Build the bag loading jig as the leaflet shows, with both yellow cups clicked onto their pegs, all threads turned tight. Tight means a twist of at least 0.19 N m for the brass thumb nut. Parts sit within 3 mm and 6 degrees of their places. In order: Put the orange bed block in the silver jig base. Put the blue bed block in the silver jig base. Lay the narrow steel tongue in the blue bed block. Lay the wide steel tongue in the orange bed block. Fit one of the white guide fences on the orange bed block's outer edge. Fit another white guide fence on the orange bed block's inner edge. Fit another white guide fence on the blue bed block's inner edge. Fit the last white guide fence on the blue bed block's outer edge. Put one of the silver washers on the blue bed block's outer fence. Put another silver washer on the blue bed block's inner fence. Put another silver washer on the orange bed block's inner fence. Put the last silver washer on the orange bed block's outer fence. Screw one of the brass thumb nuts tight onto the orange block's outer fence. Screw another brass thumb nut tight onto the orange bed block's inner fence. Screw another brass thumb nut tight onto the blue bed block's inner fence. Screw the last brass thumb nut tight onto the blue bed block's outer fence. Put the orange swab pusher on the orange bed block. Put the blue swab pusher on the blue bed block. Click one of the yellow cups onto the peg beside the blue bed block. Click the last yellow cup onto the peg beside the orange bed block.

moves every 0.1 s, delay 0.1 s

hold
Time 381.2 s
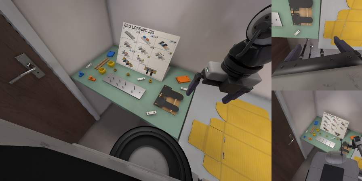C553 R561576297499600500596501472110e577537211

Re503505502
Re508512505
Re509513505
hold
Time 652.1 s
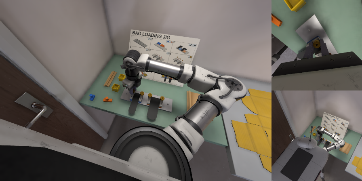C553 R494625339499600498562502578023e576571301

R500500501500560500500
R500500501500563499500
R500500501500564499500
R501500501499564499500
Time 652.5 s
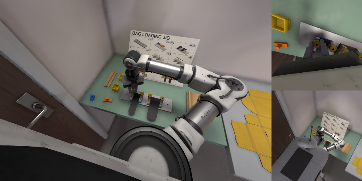C553 R494626339499600499599501514023e576570301

R501500501500564500500
R500500501500564499500
R500500501500564499500
R500500501500564499500
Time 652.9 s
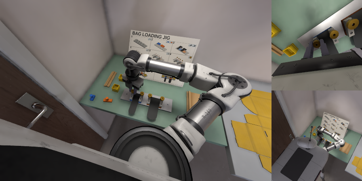C553 R494626339499600499574500432023e576566301

R501500501499564499500e499494500
R501500501499563500500
R500500501499563500500
R500500501499564499500
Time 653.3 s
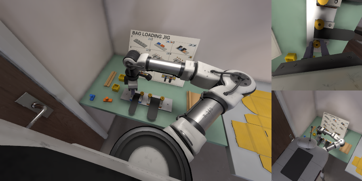C553 R494625339499600499494499400023e576563300

R500500500499564499500
R500500500499564499500
R500500500500564500500e498490499
R500500500500563500500
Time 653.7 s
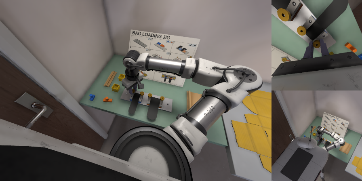C553 R494625339499600499419499442023e575558300

R500500500499563500500
R500500500499563500500
R500500500499563499500
R500500500499563499500
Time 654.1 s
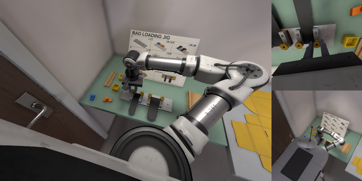C553 R494626339499600499404499527023e575554299

R500500500499563499500e496488500
R500500500499563499500
R500500500499563499500
R500500500499559499500
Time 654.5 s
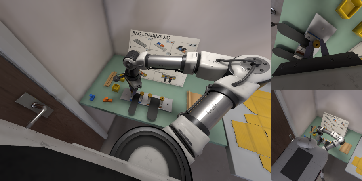C553 R494626339499600499460500591023e573548299

R500500500499538500500
R500500500499516500500
hold
hold
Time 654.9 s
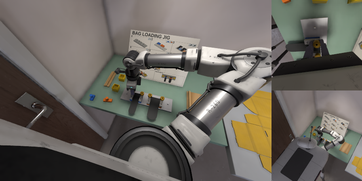C553 R494626339499600499515501599023e572543298

R500500500500499500510
R500500500500499500507
R500500500499500500500
hold
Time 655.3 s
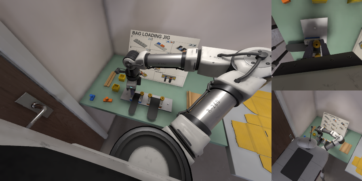C553 R494626339499600499514501599033e572543298

R500500500500496500500
R500500500500475500500
R500500500500453500500
R500501501500440501500e506518502
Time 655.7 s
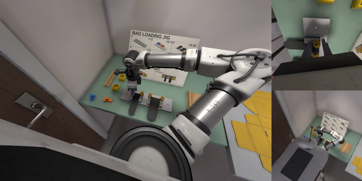C553 R494626339499600498493502600031e572544299

R500501501501438501500
R500500500501437501500
R500499499501437500500
R500500500501437500500
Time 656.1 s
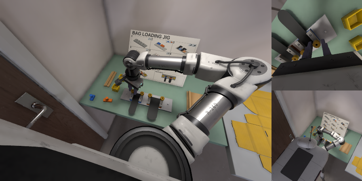C553 R494626339499600499419500558030e574551299

R500500500501437500500e503516502
R500500500500437500500
R500500500500437500500
R500500500500437500500
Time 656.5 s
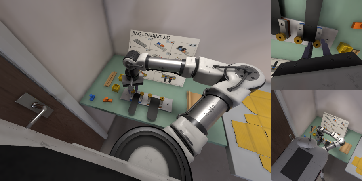C553 R494626339499600499404499474030e575557300

R500500500500437501500
R500500500500437501500
R500500500501437501500
R500500500501437500500
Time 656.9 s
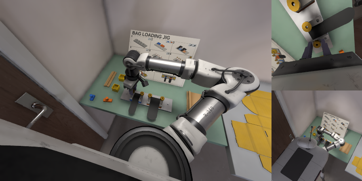C553 R494626339499600498459498409030e576561300

R500500500501437500500e501512501
R500500500500437500500
R500501500500437500500
R500500500500437500500
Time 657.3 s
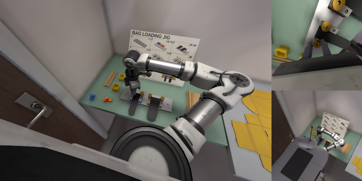C553 R494625339499600499545499411030e576565300

R500500500500437501500
R500500500500437501500
R501500500501437500500
R500500500501437500500
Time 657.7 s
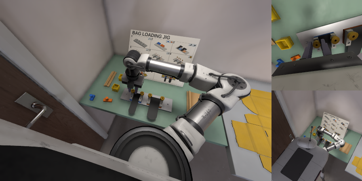C553 R494626339499600499598501479030e576568301

R500500500500437500500
R500500500500437500500e499510502
R500500500500442500500
R500500500500462500500
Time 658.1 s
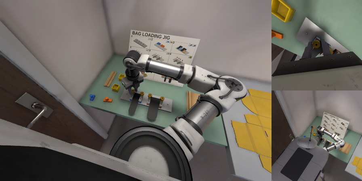C553 R494626339499600499585501553030e576571301

R500501500500484500500
hold
hold
R500500500500501500470
hold
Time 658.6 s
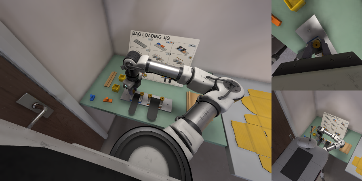C553 R494627339499600499562502579030e576573301

R500500500500500500500
hold
R500500501500504500500
R500500501500525500500
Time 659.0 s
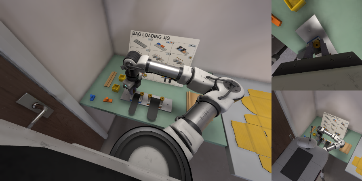C553 R494627339499600498562502578024e576573301

R500500501500547500500
R500500501500560499500
R500500501500563499500
R500500501500564499500
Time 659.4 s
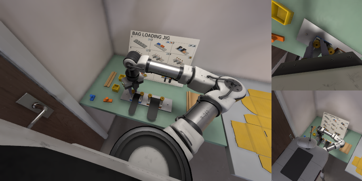C553 R494627339499600499593501536023e576571301

R501500501500564500500
R501500501500564500500
R500500501499564499500
R500500501499564499500
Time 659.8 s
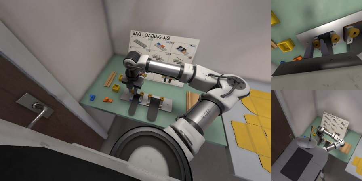C553 R494627339499600499587501450023e576568301

R500500501499564500500e498493500
R500500501500564499500
R501500501500564499500
R500500501499564499500
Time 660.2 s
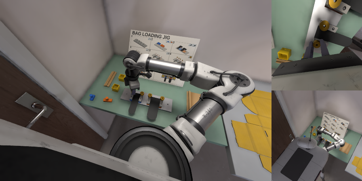C553 R494626339499600499527499404023e576564301

R500500501499564500500e500493499
R500500501500563500500
R500500500500563500500
R500500500499564500500
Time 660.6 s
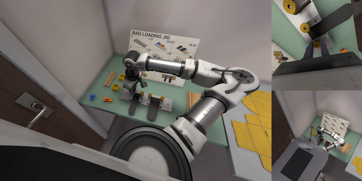C553 R494626339499600499434499425023e576560300

R500500500499564500500
R500500500499563500500e498489499
R500500500499563500500
R500500500499563500500
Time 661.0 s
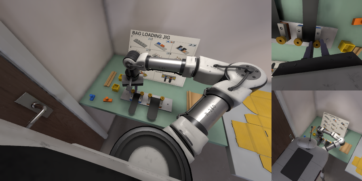C553 R494626339499600499400499493023e575555300

R500500500499563499500
R500500500499563499500e496488500
R500500500499563499500
R500500500499563500500
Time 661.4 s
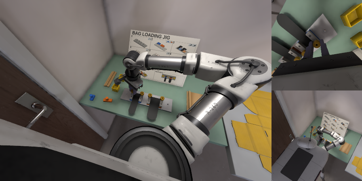C553 R494626339499600499440500580023e574550299

R500500500499559500500
R500500500499539500500
hold
hold
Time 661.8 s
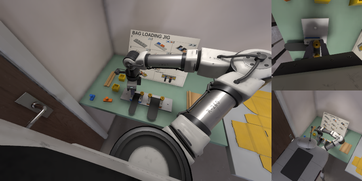C553 R494626339499600500512501599023e572544298

hold
R500500500499500500510
R500500500499500500507
hold
hold
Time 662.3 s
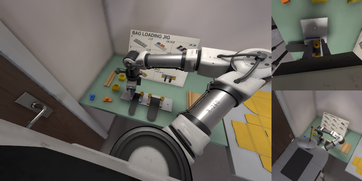C553 R494626339499600499515501599034e572544298

R500500500500487500500
R500500500500464500500
R500500500500446500500e506516502
R500500500500439500500
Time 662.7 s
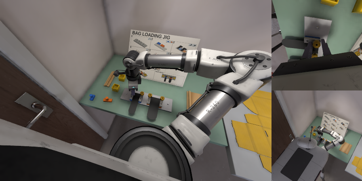C553 R494626339499600499483501599030e572546299

R500500500500438500500
R500500501501438500500
R500500500501438501500
R500500500500438501500
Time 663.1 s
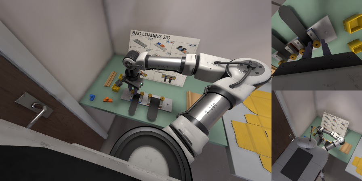C553 R494626339499600499414500551030e574552300

R500500500500438500500e503515502
R500500500501438500500
R500500500501438500500
R500500500500438500500
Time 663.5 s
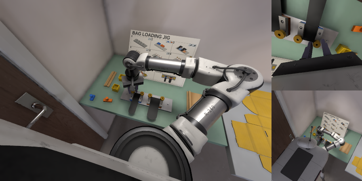C553 R494626339499600499406499466030e575558300

R500500500500438500500
R500500500500438501500
R500500500500438501500
R500500500500438500500e502512501
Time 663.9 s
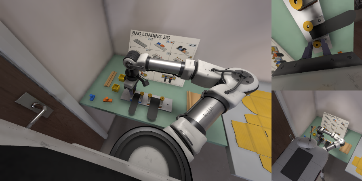C553 R494626339499600499465498406030e576561300

R500500500500438500500
R500500500500438501500
R500500500501438501500
R500500500501438500500
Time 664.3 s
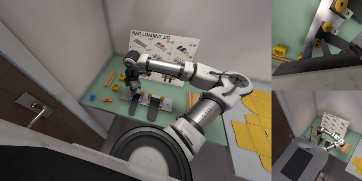C553 R494626339499600498550499413030e576566301

R500500500501438500500
R500500500500438500500
R500500500500438500500
R500500500500438500500e499510502
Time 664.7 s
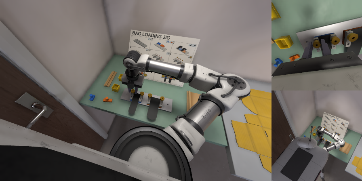C553 R494626339499600499598501482030e576568301

R500500500500451500500
R500500500500474500500
hold
hold
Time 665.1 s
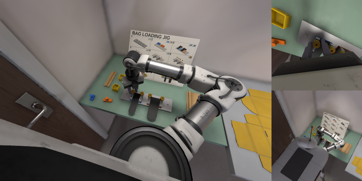C553 R494626339499600499593501537030e576571301

hold
R500500500500500500470
hold
hold
hold
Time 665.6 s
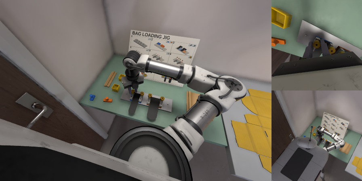C553 R494626339499600499593501537024e576571301

hold
hold
R501500500500514500500
R500500500500537500500
R500501500500555500500
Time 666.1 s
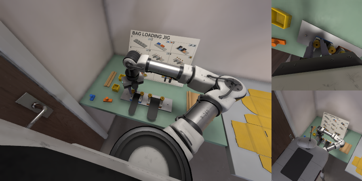C553 R494626339499600499595501531023e576571301

R500501500500562500500
R500501500499563499500
R500501500499563499500
R500501500499563500500
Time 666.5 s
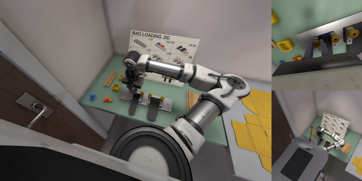C553 R494626339499600499588500452023e576568301

R500501500500563500500e500496499
R500501500499563499500
R500502500499563499500
R500502500499563499500
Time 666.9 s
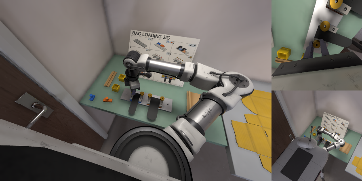C553 R494626339499600499519499402023e576565301

R500502501499564500500
R500502501499564500500
R500502501499563500500
R500502501499563500500
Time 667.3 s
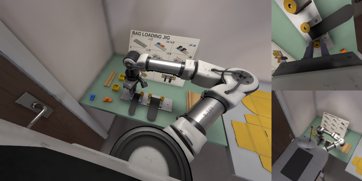C553 R494626339499600499435499424023e576561300

R500502501499563500500e498493500
R500503501499563500500
R500503501499564500500
R500503501499551499500
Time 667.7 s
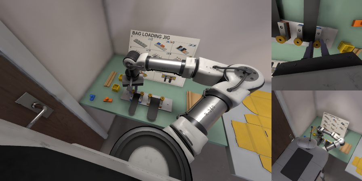C553 R494626339499600499400499501023e575557300

R500503500500528500500
R500502500
R500502500500502500500
hold
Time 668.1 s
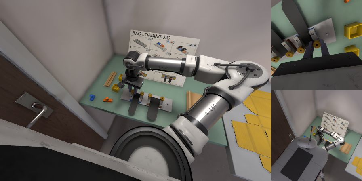C553 R494626339499600499411499545024e575554300

hold
R500502500500500500510
R500502500500500500506
hold
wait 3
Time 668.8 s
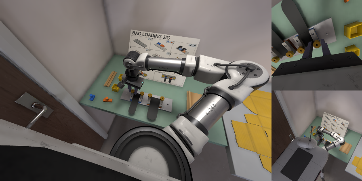C553 R494627339499600499411500546030e574554300

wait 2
R500494500
R499488500500499500500
R498484499500496500500
R494484498500492500500
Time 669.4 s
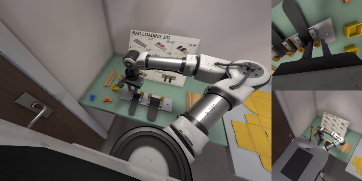C553 R494624339499600499411500546030e574553299

R486488497500481500500
R479492495500471500500e489505516
R474496494500464500500
R472499493500461500500
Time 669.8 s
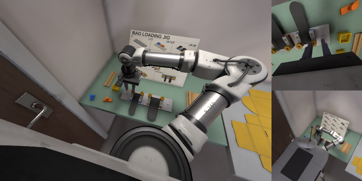C553 R489619338499600499403500522030e572552302

R471500493500460500500
R471500493500460501500
R472500493500460501500
R472500493500460501500
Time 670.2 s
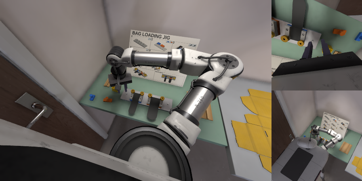C553 R478619335499600499405499467030e565555311

R471500493500460500500
R471500493501460500500
R472501493501460501500e478510518
R473501493500461501500e478511517
